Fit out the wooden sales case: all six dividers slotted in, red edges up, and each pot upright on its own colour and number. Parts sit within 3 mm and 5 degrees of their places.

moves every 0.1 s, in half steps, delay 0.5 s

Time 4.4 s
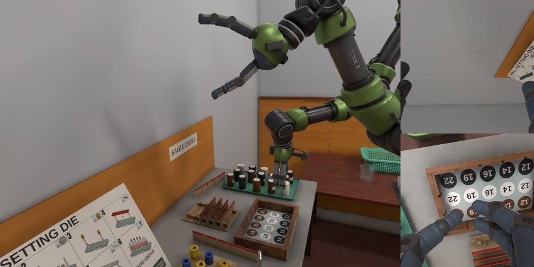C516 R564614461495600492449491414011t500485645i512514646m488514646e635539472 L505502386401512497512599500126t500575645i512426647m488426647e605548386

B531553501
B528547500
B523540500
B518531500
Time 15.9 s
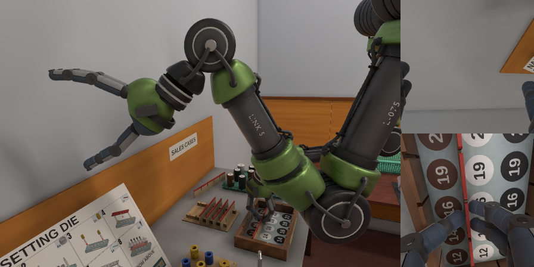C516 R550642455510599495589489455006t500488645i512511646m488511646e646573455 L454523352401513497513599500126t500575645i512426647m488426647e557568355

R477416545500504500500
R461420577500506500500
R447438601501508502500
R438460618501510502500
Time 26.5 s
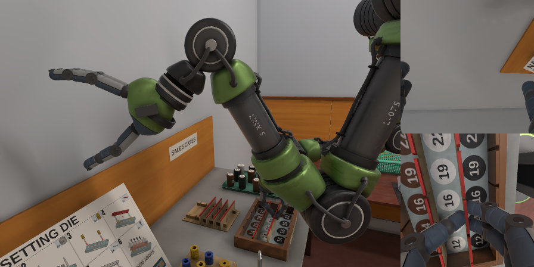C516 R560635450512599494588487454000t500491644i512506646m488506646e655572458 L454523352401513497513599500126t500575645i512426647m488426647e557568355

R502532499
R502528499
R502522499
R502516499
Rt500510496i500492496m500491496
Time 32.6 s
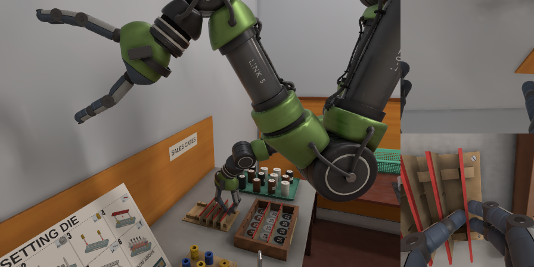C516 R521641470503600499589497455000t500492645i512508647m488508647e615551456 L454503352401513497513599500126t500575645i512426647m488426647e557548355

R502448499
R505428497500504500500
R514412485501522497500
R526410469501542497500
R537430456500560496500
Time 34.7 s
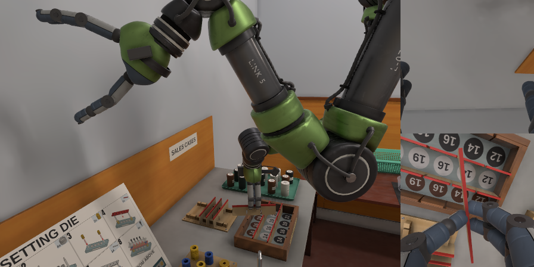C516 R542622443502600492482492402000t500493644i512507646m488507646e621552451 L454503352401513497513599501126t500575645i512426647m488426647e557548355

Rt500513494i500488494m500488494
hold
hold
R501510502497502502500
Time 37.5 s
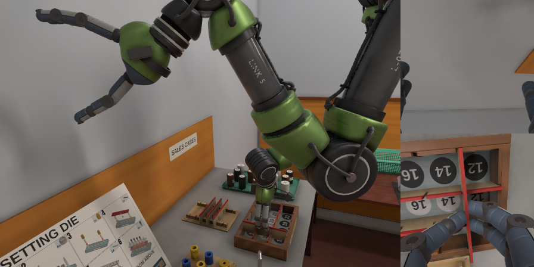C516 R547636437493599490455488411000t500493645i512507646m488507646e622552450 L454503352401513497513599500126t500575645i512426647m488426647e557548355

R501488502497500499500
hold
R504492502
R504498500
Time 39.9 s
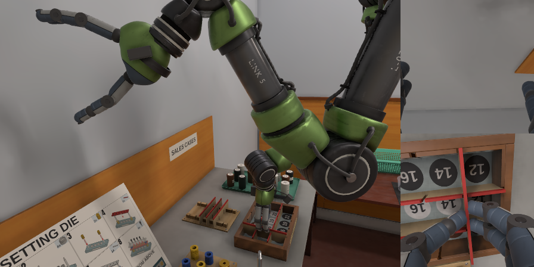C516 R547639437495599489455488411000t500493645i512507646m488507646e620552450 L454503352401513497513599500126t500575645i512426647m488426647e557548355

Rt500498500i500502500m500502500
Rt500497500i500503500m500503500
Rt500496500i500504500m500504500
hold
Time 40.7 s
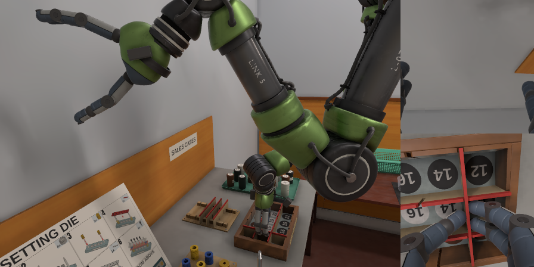C516 R547641437496599489455488411004t500489645i512511646m488511646e619552450 L454503352401513497513599500126t500575645i512426647m488426647e557548355

R492438514501484502500t500502500i500498500m500498500
R478432533503464501500t500498501i500500501m500500501
R465444552503444501500
R458464563504432500500
R453482568504428500500
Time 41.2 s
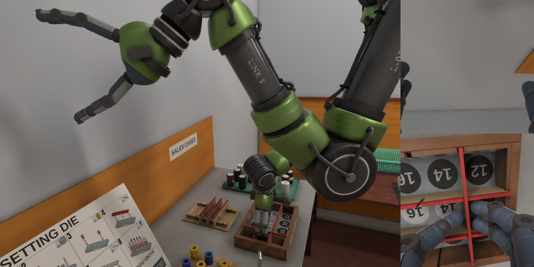C516 R547640437496599489455488411008t500487645i512512646m488513646e619552450 L454503352401513497513599501126t500575645i512426647m488426647e557548355

R454494570505426502500
R452498569505426502500
R454498570505424502500
R453498568506424503500
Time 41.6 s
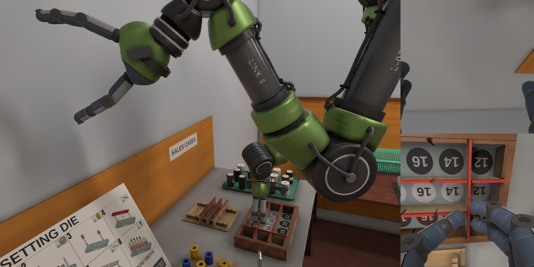C516 R543631442498599489473489404008t500487645i512512647m488512647e621552451 L454503352401513497513599501126t500575645i512426647m488426647e557548355

R454498570505424504500
R453498568505426504500
R453498568503426505500
R453500568503426505500
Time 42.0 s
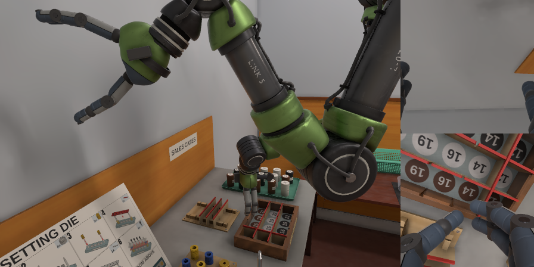C516 R536630453503600491514491401008t500487646i512512647m488512647e620552453 L454503352401513497513599500126t500575645i512426647m488426647e557548355

R454502570503426505500
R459510565503432505500
R464522555503442505500
R474526540503458505500
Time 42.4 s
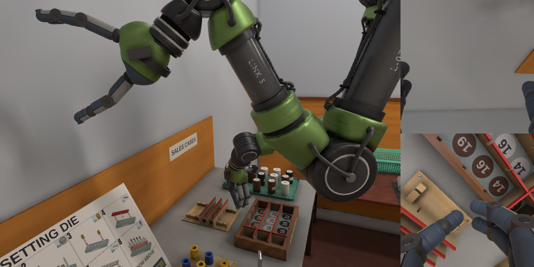C516 R528629464505600495553493415008t500487646i512512647m488512647e618552455 L454503352401513497513599500126t500575645i512426647m488426647e557548355

R486520524502476503500
R495508512
hold
hold
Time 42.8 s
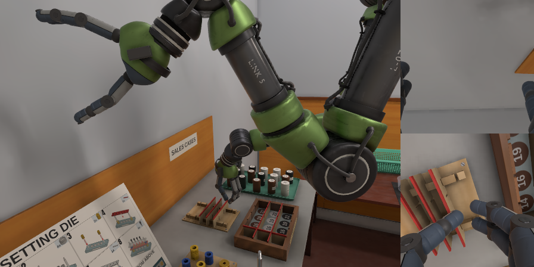C516 R520630474504600497582495442008t500487646i512512647m488512647e615551457 L454503352401513497513599500126t500575645i512426647m488426647e557548355

hold
hold
hold
R495510482
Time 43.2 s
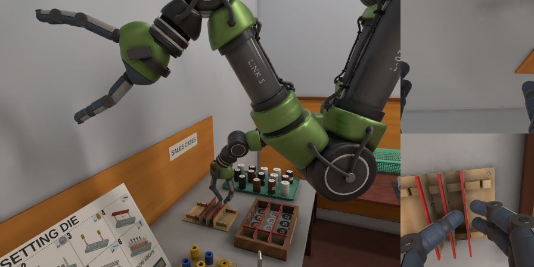C516 R517634478503600499589497455008t500487646i512512647m488512647e613551459 L454503352401513497513599500126t500575645i512426647m488426647e557548355

R486520467
R484530463500498500500
R487532473
R494528485
R499524494t500504500i500495500m500495500
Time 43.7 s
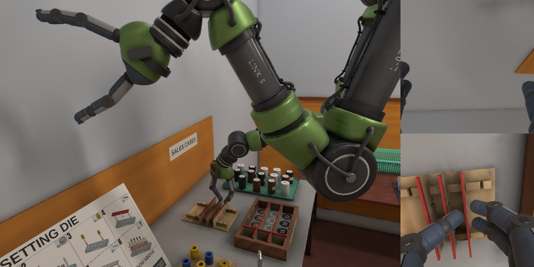C516 R517634478503600499589497455008t500487646i512512647m488512647e613551458 L454503352401513497513599500126t500575645i512426647m488426647e557548355

R501514497500500500500t500505500i500494500m500494500
R503508501t500505500i500494500m500494500
Rt500505500i500495499m500495499
R503502501t500504498i500496498m500497498
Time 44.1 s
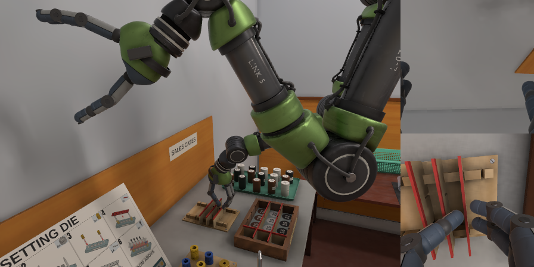C516 R515638473503600499589497455008t500487646i512512647m488512647e609549458 L454503352401513497513599500126t500575645i512426647m488426647e557548355

Rt500510495i500492496m500492496
Rt500515492i500488494m500488494
Rt500515492i500487494
Rm500487494
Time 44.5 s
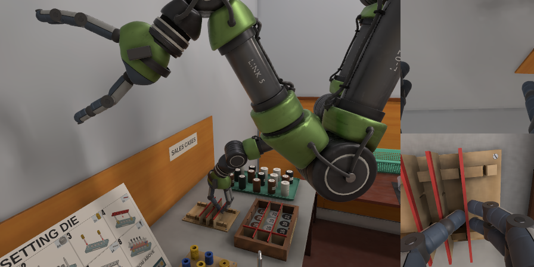C516 R515641473503600499589497455000t500490646i512507648m488507647e607549458 L454503352401513497513599500126t500575645i512426647m488426647e557548355

R503492501
R503478501i500487494
R503458501
R504436500500502500500
R512420493500514500500
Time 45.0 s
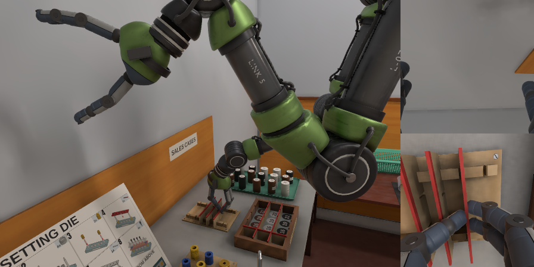C516 R515641473503600499589497455000t500492645i512507647m488507646e607549458 L454503352401513497513599500126t500575645i512426647m488426647e557548355

R529410481499532498500
R545420470499552498500
R557442463500566496500
R562468460500572496500
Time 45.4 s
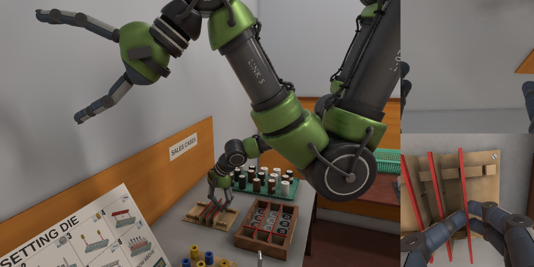C516 R515638473503600499589497455000t500492645i512507647m488507646e610550458 L454503352401513497513599500126t500575645i512426647m488426647e557548355

R564486459500576496500
R564494459500576496500
R564498459500576496500
R563498457498576497500
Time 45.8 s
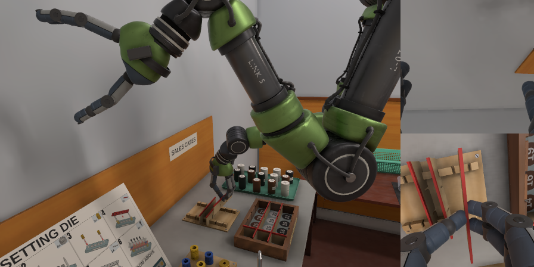C516 R519624470503600498580496440000t500492645i512507647m488507646e617552456 L454503352401513497513599500126t500575645i512426647m488426647e557548355

R566500458498576497500
R566500458498576497500
R566500458498576497500
R566500458496576498500
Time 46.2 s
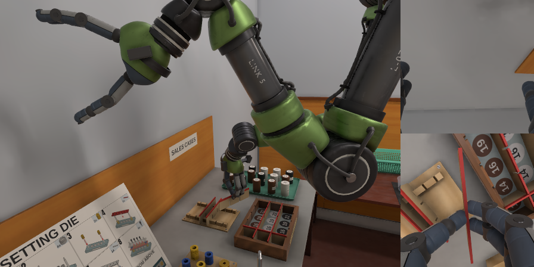C516 R529622463504600496549494413000t500492645i512507647m488507646e621552454 L454503352401513497513599500126t500575645i512426647m488426647e557548355

R566504458496576498500
R559514462496570498500
R549530470499558498500
R537536479499542498500
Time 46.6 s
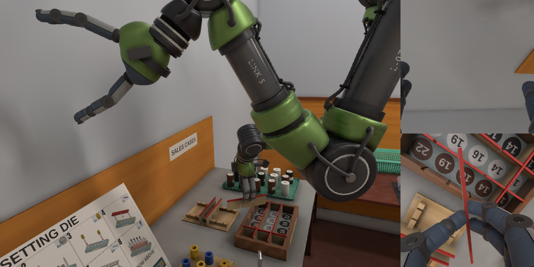C516 R539622456503600493509493401000t500492645i512507647m488507646e624553453 L454503352401513497513599500126t500575645i512426647m488426647e557548355

hold
hold
hold
hold
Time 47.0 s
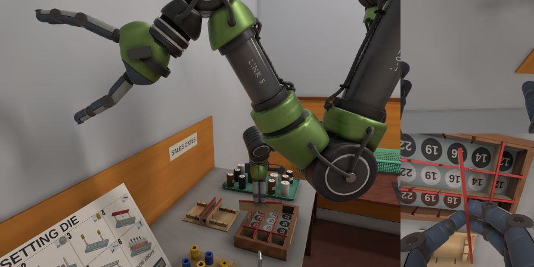C516 R549623449501600490468491406000t500492645i512507647m488507646e627553453 L454503352401513497513599500126t500575645i512426647m488426647e557548355

R502500499
R502502499
R502510499497500502500
R503518501495500503500
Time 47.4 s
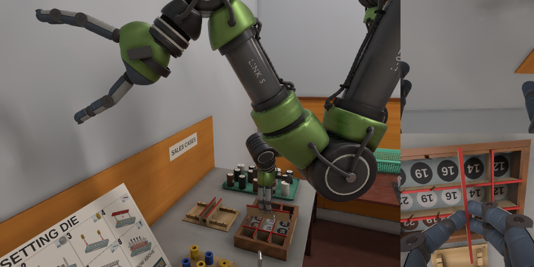C516 R552627447500600490455491411000t500492645i512507647m488507646e628553453 L454503352401513497513599500126t500575645i512426647m488426647e557548355

R503524501
R503524501
R501518502
R501512502
R501510502501500502500
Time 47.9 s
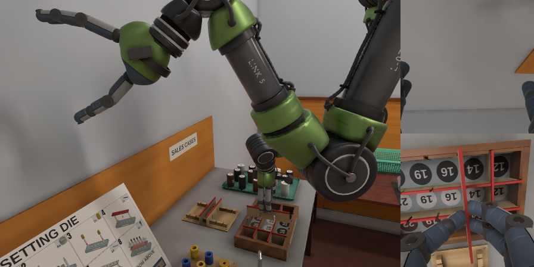C516 R552628447500599489455490411000t500492645i512507647m488507646e628553453 L454503352401513497513599500126t500575645i512426647m488426647e557548355

R503510501502500503500
R504510500503500505500
R506508499504500507500
hold
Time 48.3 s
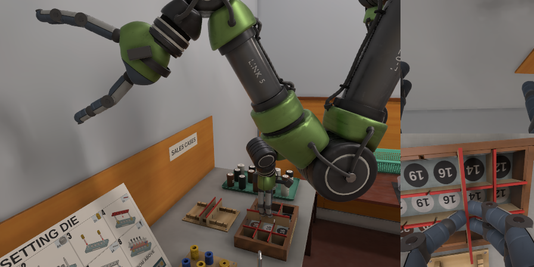C516 R552632447499599488455489411000t500492645i512507647m488507646e627553453 L454503352401513497513599500126t500575645i512426647m488426647e557548355

hold
hold
hold
R503506501497500499500
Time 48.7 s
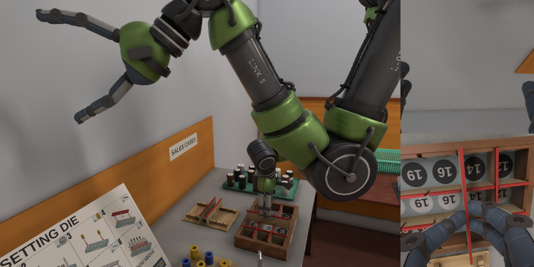C516 R552633447497599489455489411000t500492645i512507647m488507646e628553453 L454503352401513497513599501126t500575645i512426647m488426647e557548355

R503512501
R503516501496500498500
R503516501i500486493
R501516502
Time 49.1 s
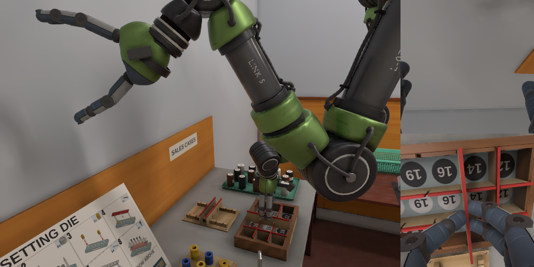C516 R552634447495599490456489411000t500492645i512507647m488507646e629553453 L454503352401513497513599500126t500575645i512426647m488426647e557548355

R503514501
R503510501
hold
hold
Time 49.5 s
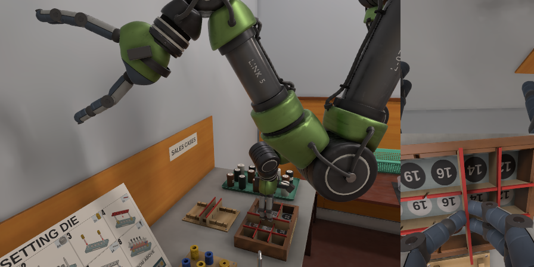C516 R552635447496599488456488411000t500492644i512507647m488507646e628553453 L454503352401513497513599500126t500575645i512426647m488426647e557548355

hold
R501508502496500498500
R501514502494500497500
R501518502
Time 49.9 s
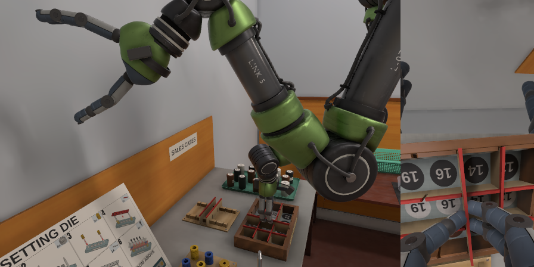C516 R552637447497599488456488411000t500492644i512507647m488507646e628553453 L454503352401513497513599500126t500575645i512426647m488426647e557548355

R503518501496500498500
R503516501
Rt500510495i500489495m500491496
R502508499t500503499i500496499m500497499
Rt500499500i500501500m500501500
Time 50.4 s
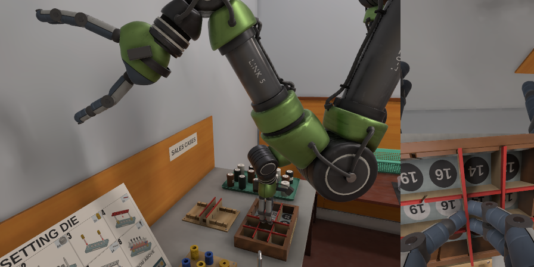C516 R552639447498599486455486412000t500492644i512507647m488507646e626553453 L454503352401513497513599500126t500575645i512426647m488426647e557548355

Rt500498500i500502500m500502500
R503504501t500497500i500504500m500503500
Rt500496500i500504500m500504500
Rt500495500i500505500m500505500
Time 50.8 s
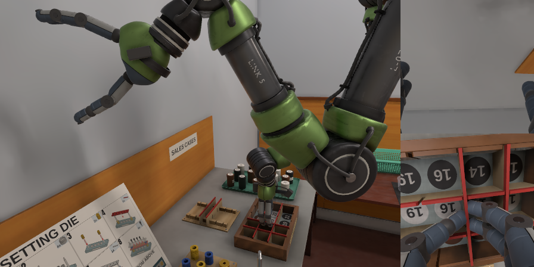C516 R552641447498599486455486412000t500492645i512507647m488507646e625553453 L454503352401513497513599500126t500575645i512426647m488426647e557548355

Rt500497501
hold
R503484501t500501500i500498499m500498500
R501458502500498500500t500506498i500494498m500494499
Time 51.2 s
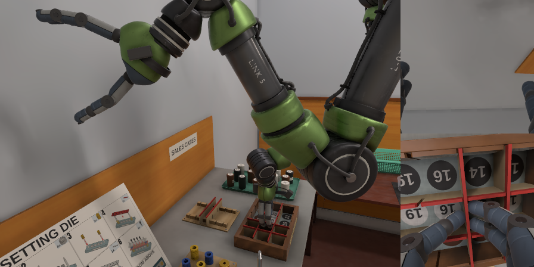C516 R552641447499599485455486412005t500488645i512510647m488510646e625553453 L454503352401513497513599500126t500575645i512426647m488426647e557548355

R488438511500486500500t500503499i500497499m500498499
R469430527503466501500t500500501i500501500m500501500
R450442542504446500500t500498501
R440464552505434502500i500502501m500502501
